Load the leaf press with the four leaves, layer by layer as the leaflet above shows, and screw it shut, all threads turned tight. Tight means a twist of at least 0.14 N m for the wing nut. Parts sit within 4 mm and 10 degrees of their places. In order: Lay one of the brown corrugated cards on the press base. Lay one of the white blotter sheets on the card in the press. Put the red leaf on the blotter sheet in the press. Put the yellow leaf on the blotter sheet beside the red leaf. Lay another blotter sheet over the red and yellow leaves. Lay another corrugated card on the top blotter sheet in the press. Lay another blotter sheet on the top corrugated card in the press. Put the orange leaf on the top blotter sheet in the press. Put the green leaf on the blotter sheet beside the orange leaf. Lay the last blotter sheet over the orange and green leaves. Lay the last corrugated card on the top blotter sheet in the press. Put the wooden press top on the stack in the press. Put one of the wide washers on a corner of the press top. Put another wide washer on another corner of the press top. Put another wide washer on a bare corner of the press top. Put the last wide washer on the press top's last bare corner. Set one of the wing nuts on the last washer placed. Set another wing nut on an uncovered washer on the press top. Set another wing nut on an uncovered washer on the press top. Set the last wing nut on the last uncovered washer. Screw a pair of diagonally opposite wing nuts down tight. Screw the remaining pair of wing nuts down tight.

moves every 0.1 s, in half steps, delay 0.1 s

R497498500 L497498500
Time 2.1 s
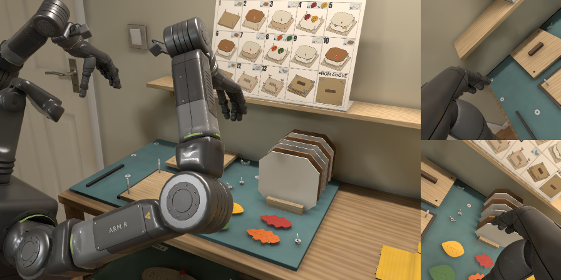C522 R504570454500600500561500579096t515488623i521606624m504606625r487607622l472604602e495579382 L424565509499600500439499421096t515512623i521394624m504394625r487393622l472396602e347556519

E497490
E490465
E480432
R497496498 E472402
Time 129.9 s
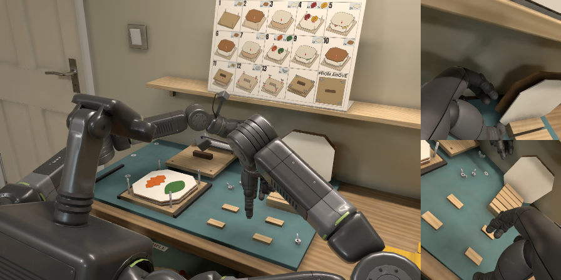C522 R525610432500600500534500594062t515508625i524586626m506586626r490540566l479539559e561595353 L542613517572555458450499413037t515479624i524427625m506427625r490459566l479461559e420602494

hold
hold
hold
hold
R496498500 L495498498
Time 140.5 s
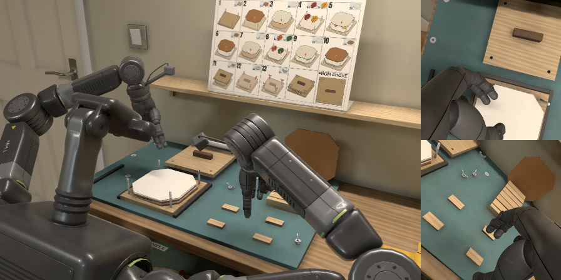C522 R524610432500600500534500594062t515508625i524586626m506586626r490540566l479539559e561595354 L471603506542573446505439421036t515479624i524428625m507428625r490460566l479461559e379581494

L595488518510526444500e519544521
L597488517510524444500
L598492518510522448500
L599500520512520452500
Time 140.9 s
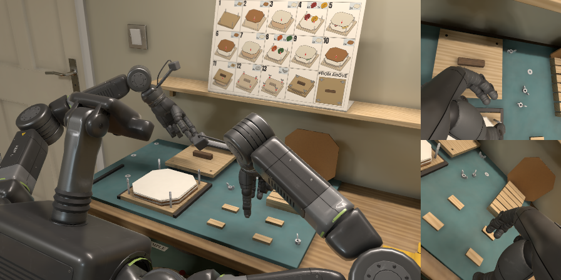C522 R524609432500600500534500594062t515508625i524586626m506586626r490540566l479539559e561594353 L492601510557558442469450419036t515479624i524428625m507428625r490460566l479461559e385590498

L601508521515516462500
L602516523520508470500
L605522523522502478500
L603526524524500482500e582520491
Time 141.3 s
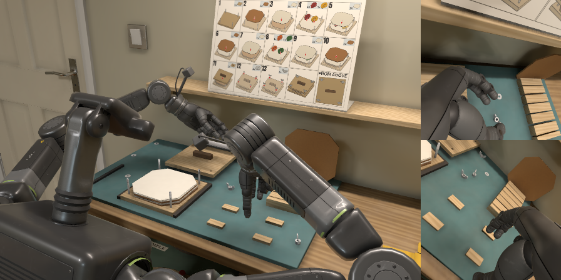C522 R524610432500600500534500594062t515508625i524586626m506586626r490540566l479539559e561594353 L514604515564552444453469417036t515479624i524428625m507428625r490460566l479461559e399598499

L603528524526500485500e590518484
L602528525526498485500e593522478
L601528524523498485500e597526468
L591526522522498486500
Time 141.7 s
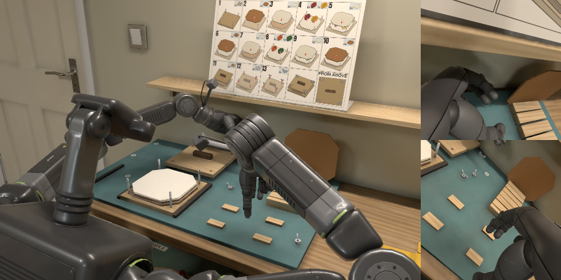C522 R524609432500600500534500594062t515508625i524586626m506586626r490540566l479539559e561594353 L536610521570554453450489414036t515479624i524428625m507428625r490460566l479461559e418602494

L567520517517498490500
L543514510512498493500
L519504505
hold
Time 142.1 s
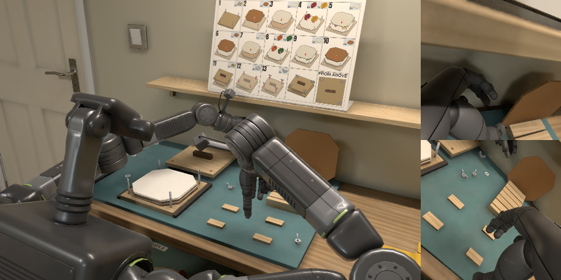C522 R524610432500600500534500594062t515508625i524586626m506586626r490540566l479539559e561594353 L546613524572555458450500413036t515479624i524428625m507428625r490460566l479461559e429605489

L497498499
hold
Lt500498500i500502500m500502500
L503498496t500493500i500508500m500508500
L508498493t500489500i500512500m500511500
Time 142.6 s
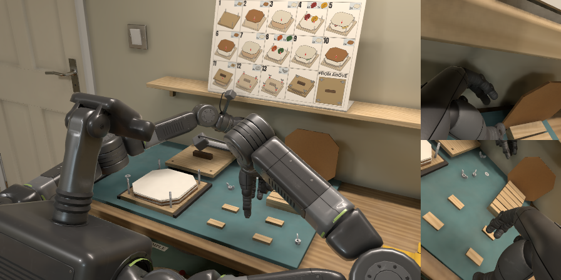C522 R524610432500600500534500594062t515508625i524586626m506586626r490540566l479539559e561594353 L547613524573555458450500413034t515478624i524429625m507429625r490460566l479461559e430605489

L513500490t500493500i500504500m500503500
L516504488t501496499i500502499m499502499r500500499
L518504487t500501500i500502500m500502500r499500500
R497498499 L519504489t500499501m500504501
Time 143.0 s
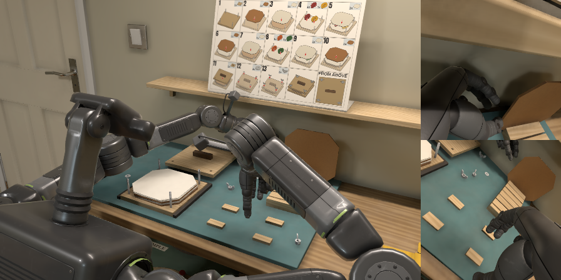C522 R524610432500600500534500594062t515508625i524586626m506586626r490540566l479539559e561594353 L550614522573555458450500413017t515469623i524437625m506436624r490460566l479461559e434606485

L519502489i500503500
L520502486i500501500m499500500
L519502485t501493498i499504499m500504498r501500499l500500499
L519502485t500498500i500501500m500501500r501500500l501500500
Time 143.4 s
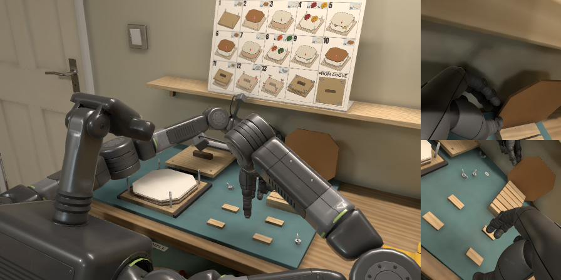C522 R524610432500600500534500594062t515508625i524586626m506586626r490540566l479539559e561594353 L555615520573555458450500413014t515468625i524440625m506439625r489460566l478461559e441606480

L515500487i500499500
L509498488m500498501
L501498493
hold
